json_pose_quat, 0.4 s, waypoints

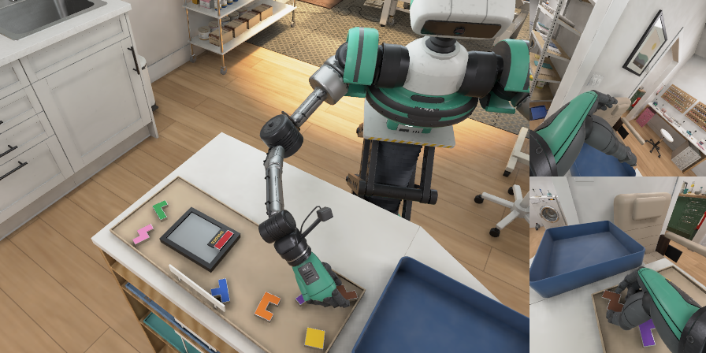R 628 -192 21, -22 55 -81, 92 39 1, 21, tips 15 21 125, 15 71 126, 6 44 70, -10 40 62, -21 39 56. L 517 129 429, 69 -67 -27, -72 -68 -14, 96, tips 15 12 123, 21 -106 124, 4 -106 125, -13 -107 122, -28 -104 102. Base. Camera 1082 -292 836, -69 -12 -71, -17 99 0
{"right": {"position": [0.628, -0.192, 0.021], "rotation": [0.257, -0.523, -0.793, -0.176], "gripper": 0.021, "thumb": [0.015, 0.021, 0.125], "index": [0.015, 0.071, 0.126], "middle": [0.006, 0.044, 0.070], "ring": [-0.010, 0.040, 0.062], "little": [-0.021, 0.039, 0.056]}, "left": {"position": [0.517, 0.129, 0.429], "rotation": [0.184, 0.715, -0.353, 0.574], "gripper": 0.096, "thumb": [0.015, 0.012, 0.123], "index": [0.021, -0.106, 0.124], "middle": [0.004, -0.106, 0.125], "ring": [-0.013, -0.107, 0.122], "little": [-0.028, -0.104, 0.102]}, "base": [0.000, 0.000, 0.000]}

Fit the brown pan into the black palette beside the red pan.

{"right": {"position": [0.621, -0.224, 0.039], "rotation": [0.252, -0.545, -0.778, -0.183], "gripper": 0.006, "thumb": [0.016, 0.029, 0.123], "index": [0.016, 0.064, 0.125], "middle": [0.006, 0.044, 0.066], "ring": [-0.010, 0.041, 0.059], "little": [-0.021, 0.041, 0.054]}}
